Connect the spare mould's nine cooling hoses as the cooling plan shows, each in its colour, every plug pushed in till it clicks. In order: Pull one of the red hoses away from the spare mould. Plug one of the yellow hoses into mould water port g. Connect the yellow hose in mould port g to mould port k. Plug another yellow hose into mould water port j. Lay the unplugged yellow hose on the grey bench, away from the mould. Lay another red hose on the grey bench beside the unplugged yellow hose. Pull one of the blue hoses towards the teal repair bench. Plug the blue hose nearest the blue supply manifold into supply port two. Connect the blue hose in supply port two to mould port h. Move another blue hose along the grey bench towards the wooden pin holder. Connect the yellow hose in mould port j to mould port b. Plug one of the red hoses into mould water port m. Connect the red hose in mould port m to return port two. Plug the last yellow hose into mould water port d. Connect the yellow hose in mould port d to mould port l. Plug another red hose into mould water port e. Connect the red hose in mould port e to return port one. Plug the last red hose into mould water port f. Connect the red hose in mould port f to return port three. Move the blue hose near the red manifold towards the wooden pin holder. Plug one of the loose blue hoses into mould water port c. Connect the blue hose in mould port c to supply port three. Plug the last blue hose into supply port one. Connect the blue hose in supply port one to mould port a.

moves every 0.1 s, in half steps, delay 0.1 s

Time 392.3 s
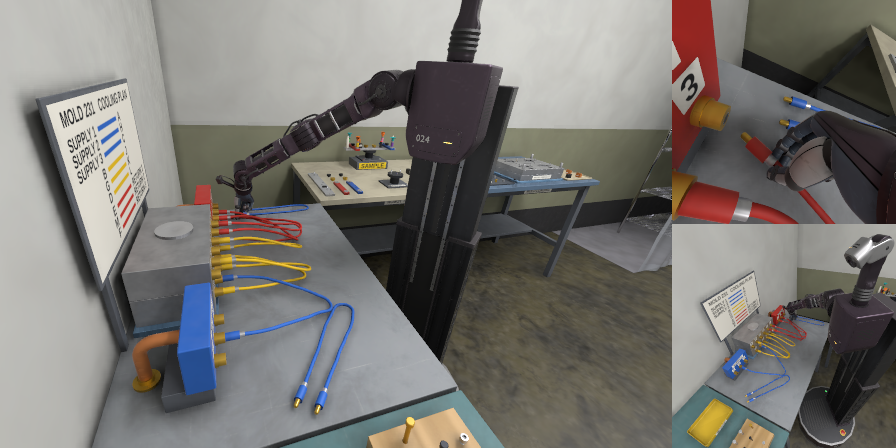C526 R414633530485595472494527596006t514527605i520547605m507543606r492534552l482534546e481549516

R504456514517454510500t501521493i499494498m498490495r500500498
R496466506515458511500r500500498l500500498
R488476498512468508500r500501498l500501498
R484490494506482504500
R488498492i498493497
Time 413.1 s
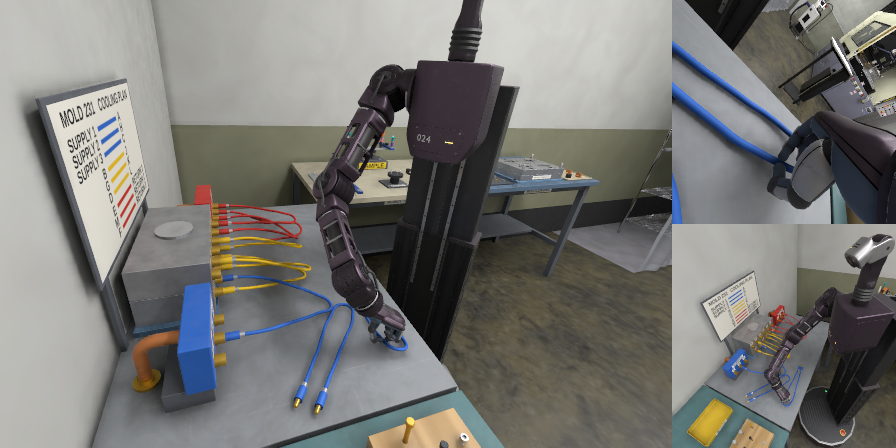C526 R538641384503599483598500519002t515526591i516542592m506538553r492536547l482535543e503570443

Rt499495500i498515500r500498507l501498506
R500502500t499493501i498516500r500499504l500499504
Rt500494501m500500502
R502496499i500504500m500500504r500500502l500500501
R502486499
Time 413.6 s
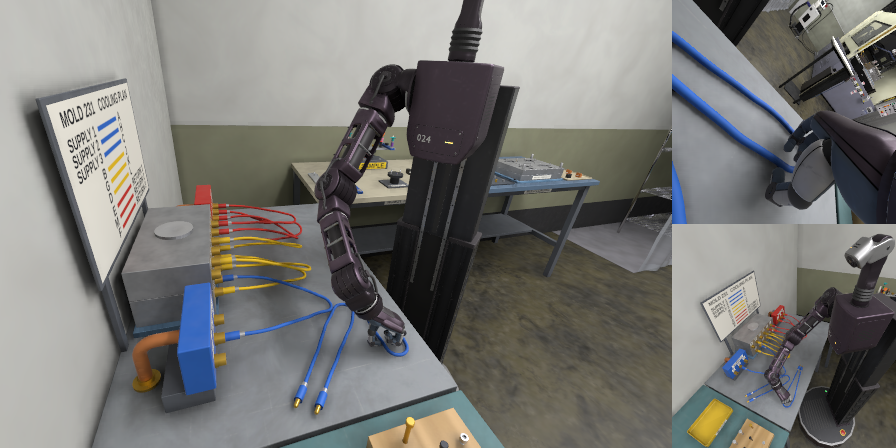C526 R538643384503598483598500519015t514521591i514559591m506537559r492534552l482534548e504571443

R501476502i500499500l500500501
R500462500r500500502l500500501
R497448497l500500501
R479434491
R462426486e450462495
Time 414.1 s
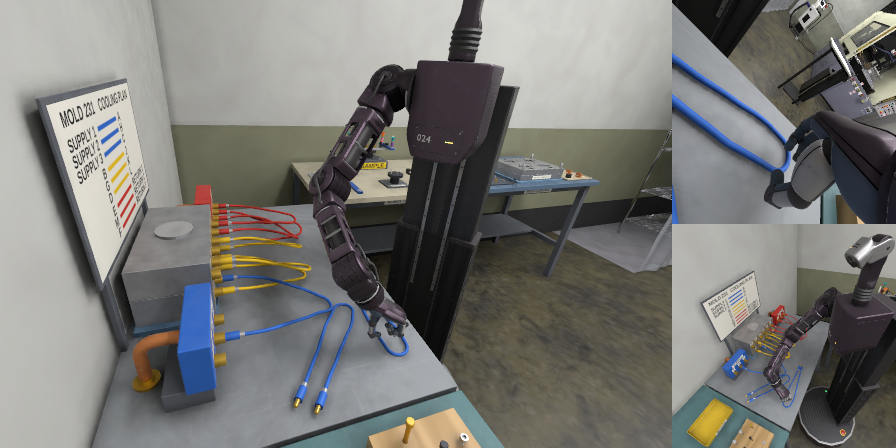C526 R537634384503598483598501519016t514520591i514559591m506537562r492534555l482533549e500569445

R449420482l501500501e443446487
R447420481e441434483
R448422480e447432483
R448422480e452430483
R459436485e464440487
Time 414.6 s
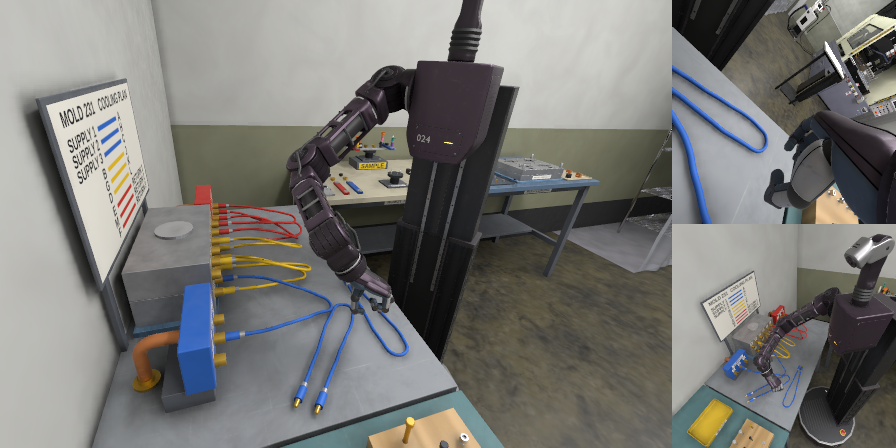C526 R524614379503598482598501519016t514520591i514559591m506537562r492534556l482533550e485554442

R471452488e476452490
R486474493
R497490497
hold
hold
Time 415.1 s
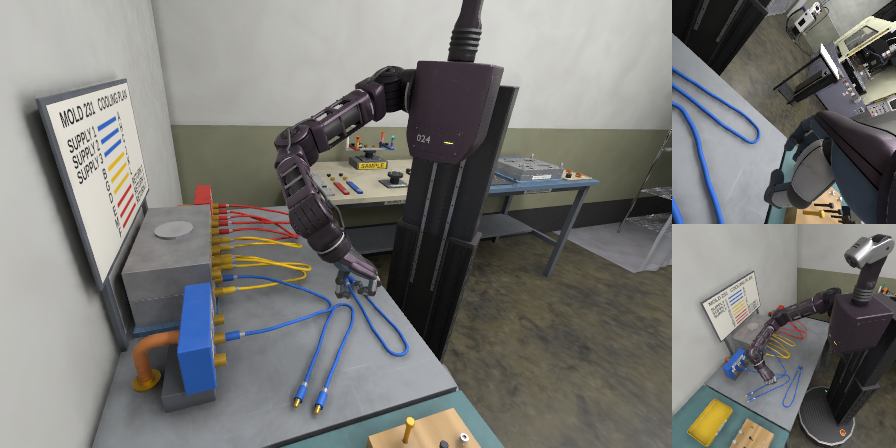C526 R517603377503598483598500519016t514520591i514559591m506537562r492534556l482533550e480545440

Ri500501502
Rt500496506i500507508m499501509
Rt500485512i501519513m498510527
Rt499475512i504526511m499533540
Rt501475507i504520505m500550533
Rt499484501i505509500m501540515
Rt499493499i503504499m502526502
